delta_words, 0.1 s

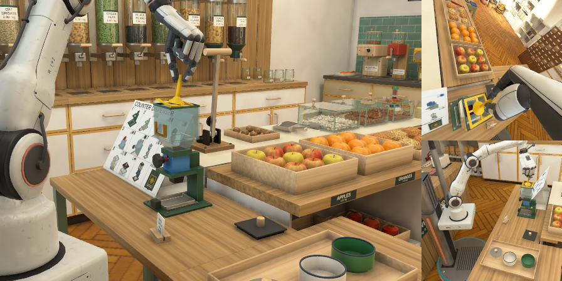R -85 109 1315, -13 99 3, 97 13 -18, 0, tips 22 51 176, 23 79 178, 9 64 89, -14 61 79, -31 59 72. Base. Camera 515, 0 23 97, 100 -1 0

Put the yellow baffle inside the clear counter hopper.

R left 3 down 5 away 1 tipright 3t503515495i502486495m500500500r500500499l501500501
